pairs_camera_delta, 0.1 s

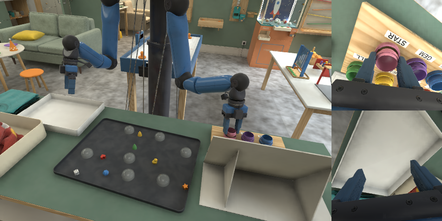R -486 -108 1026, -16 95 28, 55 32 -77, 94. L 295 90 918, -3 92 39, 99 -2 12, 44. Base. Camera 625, 4 -84 -55

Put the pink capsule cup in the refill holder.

L: position x=+0 y=+5 z=+4 grip=+13 | base forward=+0 left=+0 turn_left=+0.0
